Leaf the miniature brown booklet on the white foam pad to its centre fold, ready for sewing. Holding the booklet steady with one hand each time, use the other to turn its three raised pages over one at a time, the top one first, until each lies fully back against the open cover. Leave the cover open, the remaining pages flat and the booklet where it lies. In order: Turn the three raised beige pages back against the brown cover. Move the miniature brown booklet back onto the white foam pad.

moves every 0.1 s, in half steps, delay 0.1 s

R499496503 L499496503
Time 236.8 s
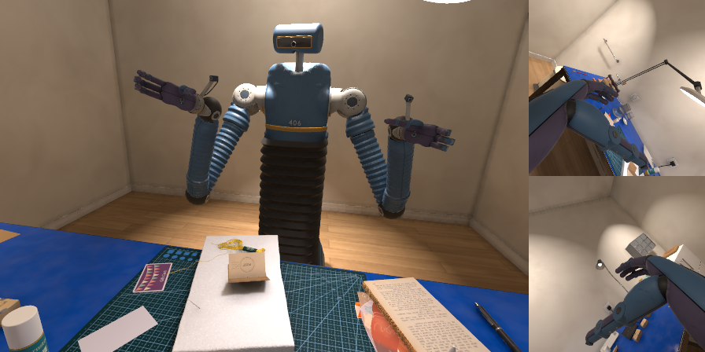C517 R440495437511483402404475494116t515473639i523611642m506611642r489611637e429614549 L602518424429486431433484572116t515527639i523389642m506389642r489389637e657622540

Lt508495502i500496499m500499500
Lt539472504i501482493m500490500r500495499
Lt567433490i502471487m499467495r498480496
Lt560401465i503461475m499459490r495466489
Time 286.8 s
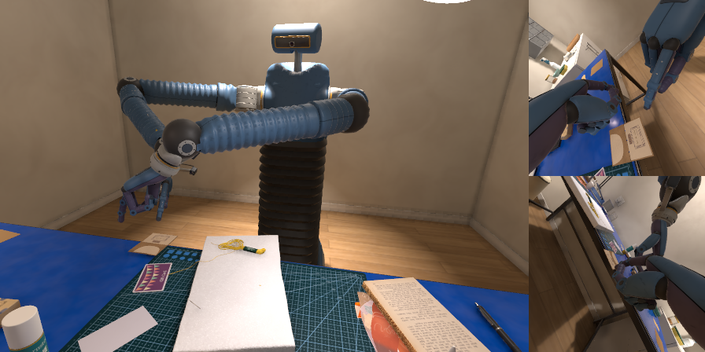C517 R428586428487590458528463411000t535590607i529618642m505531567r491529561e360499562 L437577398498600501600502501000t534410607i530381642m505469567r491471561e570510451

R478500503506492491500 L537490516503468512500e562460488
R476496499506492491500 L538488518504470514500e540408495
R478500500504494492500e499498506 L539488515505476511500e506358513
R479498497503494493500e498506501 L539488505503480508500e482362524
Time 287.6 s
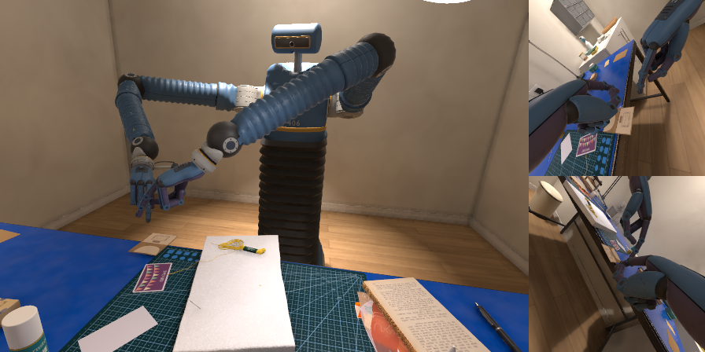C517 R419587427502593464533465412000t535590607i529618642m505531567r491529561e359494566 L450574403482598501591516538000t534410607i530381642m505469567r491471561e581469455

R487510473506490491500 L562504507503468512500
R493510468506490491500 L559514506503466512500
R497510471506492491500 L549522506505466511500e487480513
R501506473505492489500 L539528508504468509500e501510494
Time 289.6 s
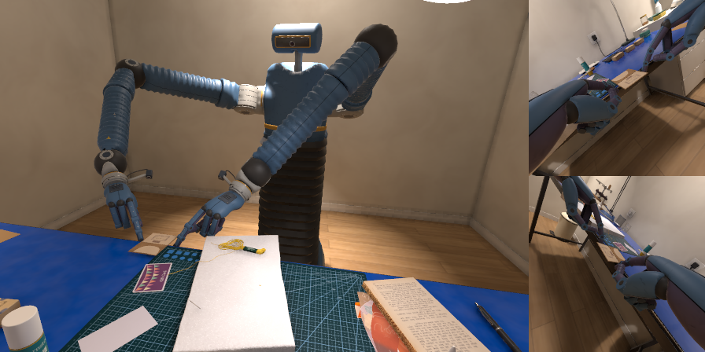C517 R419594412525594477542468415000t535590607i529618642m505531567r491529561e371483541 L466594406461591489542528586000t534410607i530381642m505469567r491471561e582466456

R511494502 L493494504e498520494
R508496502 L495498503e500522493
R507492500 L497494502i500501500e502524492
R507496503 L498498504e502526492
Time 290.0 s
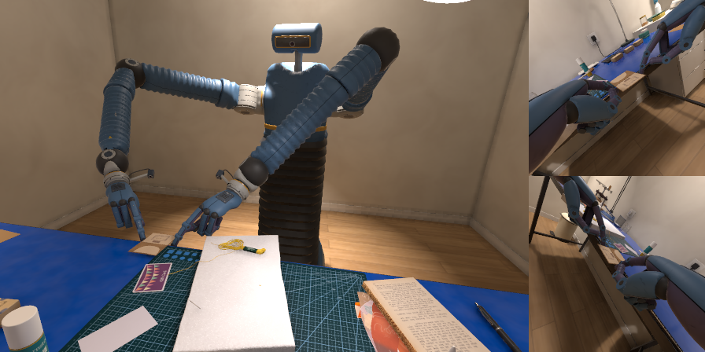C517 R420593412525594477542468415000t535590607i529618642m505531567r491529561e371483541 L464593407461591489542528586000t534410607i529381642m505469567r491471561e583468455

R506498501 Le502526492
R506494498 L498494501e503520493
Le501518494
hold
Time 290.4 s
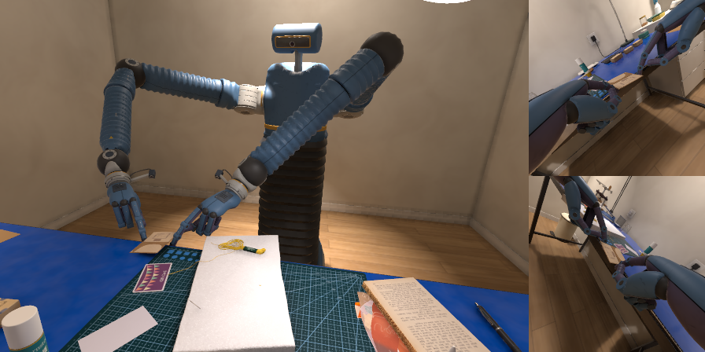C517 R421594412525594477542468415000t535590607i529618642m505531567r491529561e371483541 L463593407461591489542528586000t534410607i529381642m505469567r491471561e586471453

hold
R501494502
hold
hold
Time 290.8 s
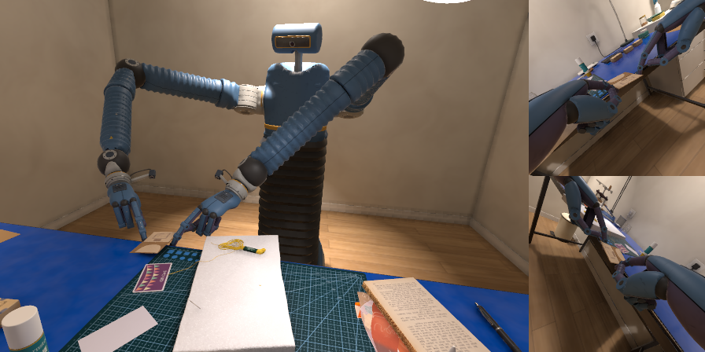C517 R421594412525594477542468415000t535590607i529618642m505531567r491529561e371483541 L463593407461591489542528586000t534410607i529382642m505469567r491471561e587472453

L504496502e499516496
L506496501e506518494
L507496500e512522492
R500494500 L507494500e507522493
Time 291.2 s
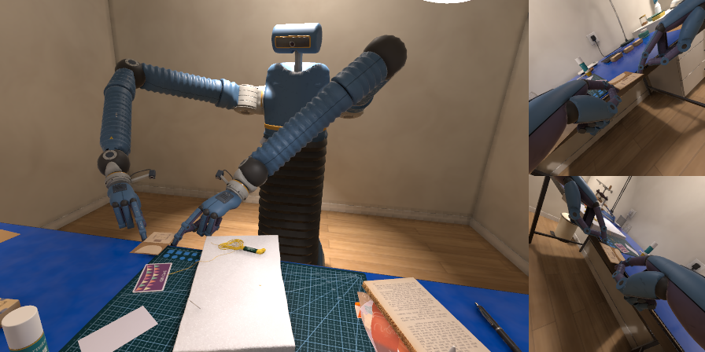C517 R421594412525594477542468415000t535590607i529618642m505531567r491529561e371483541 L464593407461591489542528586000t534410607i530381642m505469567r491471561e588473452

R498498504 L509500503e512524492
R497494502 L508494502e512524492
R495494503 L508494502e516526492
R493498504 L510498501e514524493
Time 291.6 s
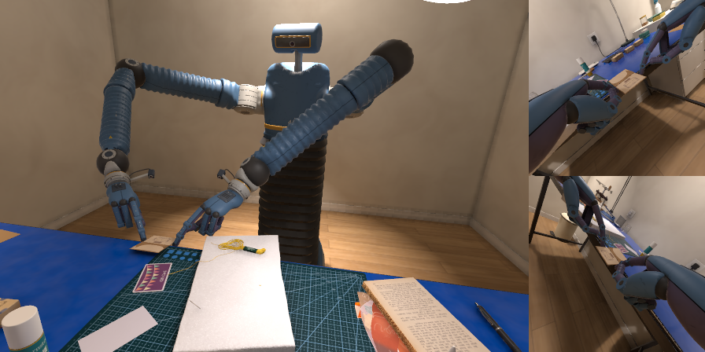C517 R421594412525594477542468415000t535590607i529618642m505531567r491529561e371483541 L465593407461591489542528586000t534410607i529382642m505469567r491471561e592476451

R491498511494502499500 L510484501e514512496
R487502523489506498500 L511474505e515504497
R482504541483508497500 L514464510e527504497
R481500551479508497500 L519454511e538504496
